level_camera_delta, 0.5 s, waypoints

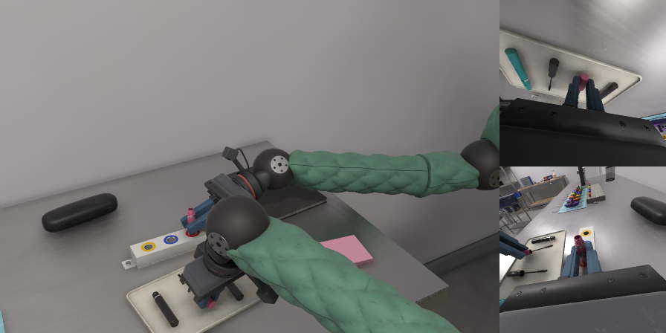R -117 599 812, -79 26 -56, -57 0 82, 14. L -73 618 635, -26 92 30, -75 1 -66, 14. Camera 649, 0 50 87, 100 0 0

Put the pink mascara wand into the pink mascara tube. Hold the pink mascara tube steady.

R500500500500500500496 L500470500500500500496
